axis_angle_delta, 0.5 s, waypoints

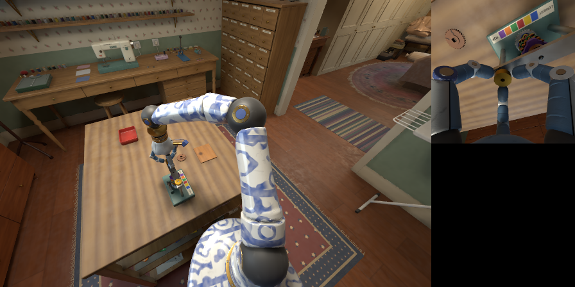R 512 206 137, 0 0 -100, -73 69 -1, 32, tips 0 -24 133, 21 12 132, -21 12 133. Base. Camera 17 129 720, 67 -19 -72, -28 -96 0

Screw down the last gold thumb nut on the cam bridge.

position: 0.0 0.0 -0.1; rotation: 0.00 0.01 1.00 49.4; gripper: 2.0; thumb: 0.0 0.4 0.0; index: -0.6 -0.3 0.0; middle: 0.5 -0.3 0.0
base: 0.0 0.0 0.0
